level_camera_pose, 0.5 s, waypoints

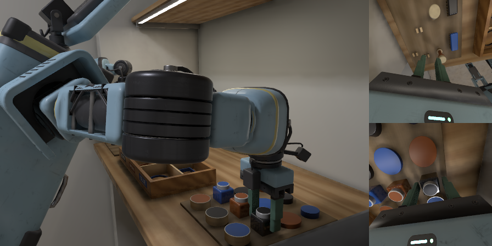R 158 321 555, 0 100 0, 42 0 -91, 56. L -276 203 1299, 0 100 0, -3 0 -100, 24. Base. Camera 358, -1 19 98, 100 4 0
R540580389500600500542500409056 L431551575500600500497500400024 B500500500

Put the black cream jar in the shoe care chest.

R540581389500600500542500409056
